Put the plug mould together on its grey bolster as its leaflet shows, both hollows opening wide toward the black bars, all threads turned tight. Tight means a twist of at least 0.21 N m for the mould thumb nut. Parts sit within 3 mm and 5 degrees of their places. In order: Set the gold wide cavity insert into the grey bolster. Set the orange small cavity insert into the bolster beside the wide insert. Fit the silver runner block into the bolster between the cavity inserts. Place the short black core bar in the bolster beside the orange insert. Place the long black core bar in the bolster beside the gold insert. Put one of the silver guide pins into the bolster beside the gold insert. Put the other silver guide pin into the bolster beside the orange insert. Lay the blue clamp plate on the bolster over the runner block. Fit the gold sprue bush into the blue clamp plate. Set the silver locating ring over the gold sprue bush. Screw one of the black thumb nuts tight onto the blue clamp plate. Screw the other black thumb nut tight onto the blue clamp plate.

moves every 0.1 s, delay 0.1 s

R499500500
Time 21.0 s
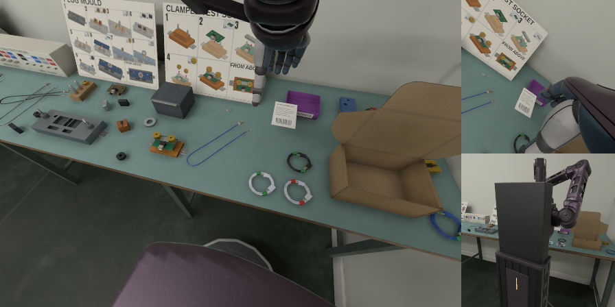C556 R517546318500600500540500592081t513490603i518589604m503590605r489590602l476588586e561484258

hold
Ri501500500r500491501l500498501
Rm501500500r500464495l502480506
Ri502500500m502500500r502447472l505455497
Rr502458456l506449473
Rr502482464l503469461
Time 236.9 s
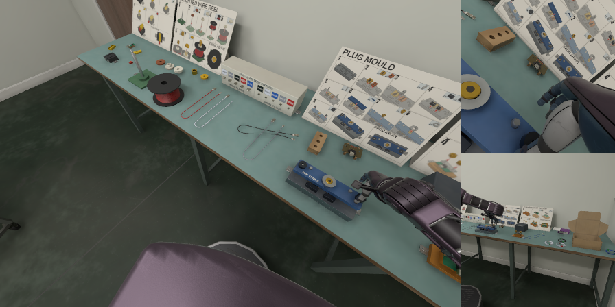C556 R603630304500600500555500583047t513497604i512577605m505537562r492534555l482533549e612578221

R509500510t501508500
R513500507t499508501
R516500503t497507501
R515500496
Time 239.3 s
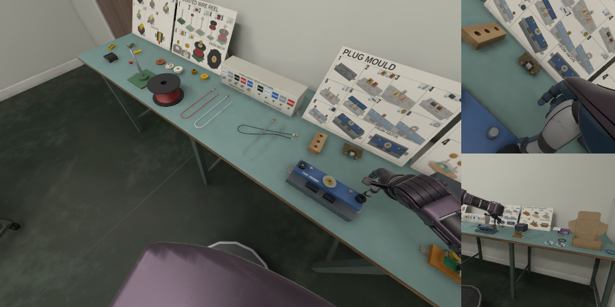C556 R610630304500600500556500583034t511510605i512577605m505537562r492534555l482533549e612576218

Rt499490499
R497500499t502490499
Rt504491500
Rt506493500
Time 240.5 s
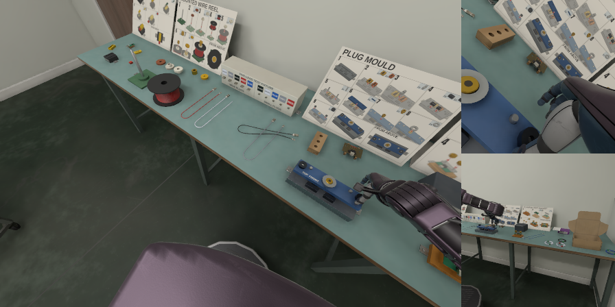C556 R603631303500600500555500583045t516499604i512577605m505537562r492534555l482533549e612578219

R502500511t499504500
R506500510
R510499507t497503500
R513499504
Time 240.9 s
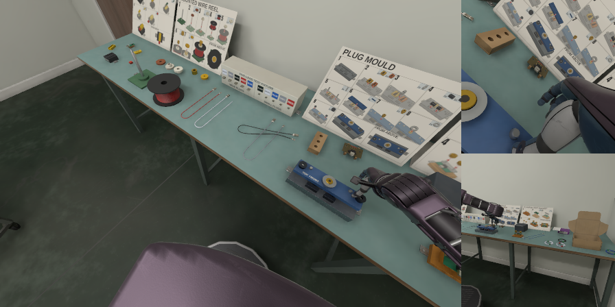C556 R604631307500600500555500583043t518501604i512577605m505537562r492534555l482533549e611579222

R514500498t495502500e503492496
R513500491t494501500
R507500486t492499499
R498501484t491496499
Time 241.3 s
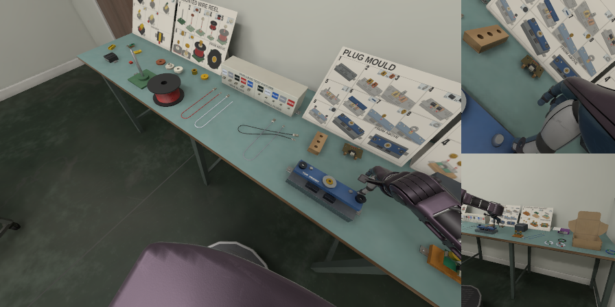C556 R610631306500600500556500583036t518508605i512577605m505537562r492534555l482533549e612576219

R492501485t493493499
R488501488t497489499
R486500493t501488500
R484500498t504490500
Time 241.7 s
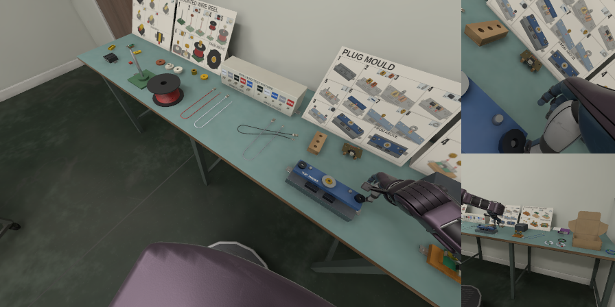C556 R607631301500600500555500583037t506507603i512577605m505537562r492534555l482533549e612575217

R486500503t507494500
R488500507t509497500
R492500511t509500501
R497500513t508503501
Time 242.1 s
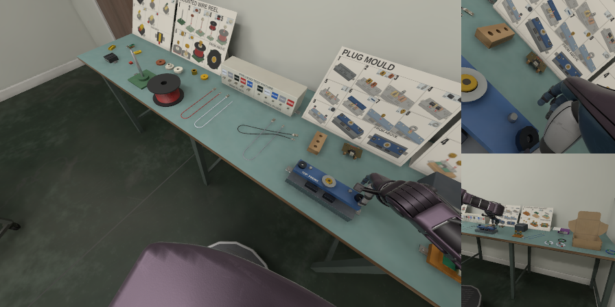C556 R603631302500600500555500584047t510497603i512577605m505537562r492534555l482533549e612578220

R502500512t504505501
R506499509t501506500
R510499506t500506500
R513499504
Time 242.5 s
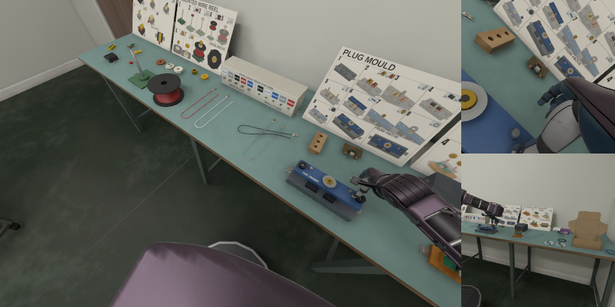C556 R604631307500600500555500583043t518501604i512577605m505537562r492534555l482533549e611579222

R514500499t497504500
R513500492
R507500486t494501501
R499501484
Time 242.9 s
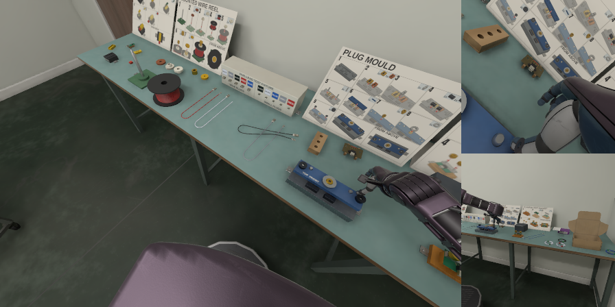C556 R610631306500600500556500583036t521508604i512577605m505537562r492534555l482533549e612577219

R492502485t493494500
R487502487t495489500
R485502491t498484500
R482502495t502480500
